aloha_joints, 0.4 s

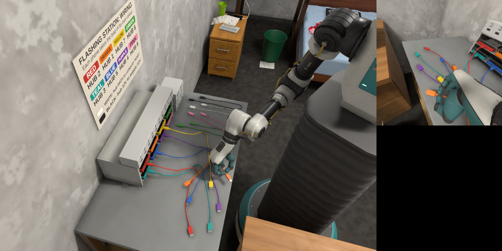R joints -18 16 114 18 -57 34, 361 -253 828, 5 40 -92, 94 -33 -9, 0, tips 16 37 106, 19 50 108, 7 45 62, -10 42 56, -22 42 51. Torso joints 438. Base. Camera 846 45 1768, -45 -47 -76, -72 69 0
[-0.322, 0.272, 1.991, 0.312, -0.989, 0.589, 0.00, 0.016, 0.037, 0.106, 0.019, 0.050, 0.108, 0.007, 0.045, 0.062, -0.010, 0.042, 0.056, -0.022, 0.042, 0.051, 0.438, 0.000, 0.000, 0.000]

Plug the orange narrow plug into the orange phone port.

[-0.323, 0.272, 1.982, 0.153, -0.933, 0.880, 0.00, 0.019, 0.047, 0.101, 0.022, 0.041, 0.102, 0.007, 0.045, 0.062, -0.010, 0.043, 0.056, -0.022, 0.042, 0.051, 0.438, 0.000, 0.000, 0.000]
